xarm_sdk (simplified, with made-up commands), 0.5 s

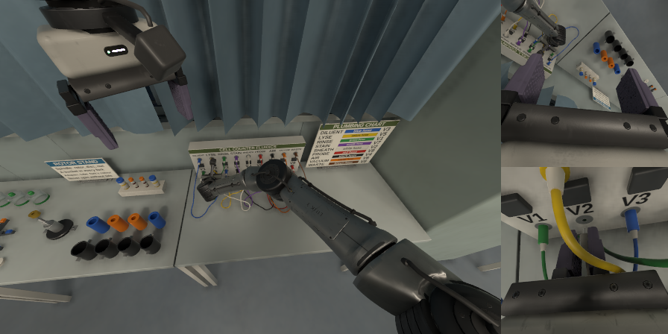R 754 -260 66, 71 -49 -51, -57 -82 -1, 12. L 471 -76 597, 0 0 -100, 0 100 0, 94. Base. Camera 220 -51 726, 51 -44 -74, -65 -76 0
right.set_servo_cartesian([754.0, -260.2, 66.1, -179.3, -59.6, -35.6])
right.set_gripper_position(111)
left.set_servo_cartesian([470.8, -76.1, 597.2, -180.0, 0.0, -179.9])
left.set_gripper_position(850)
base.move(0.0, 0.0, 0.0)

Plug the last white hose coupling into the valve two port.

right.set_servo_cartesian([759.9, -265.5, 65.8, -179.7, -59.5, -35.3])
right.set_gripper_position(0)
left.set_servo_cartesian([471.0, -76.2, 597.3, -180.0, 0.0, -179.9])
base.move(0.1, 0.0, 0.0)
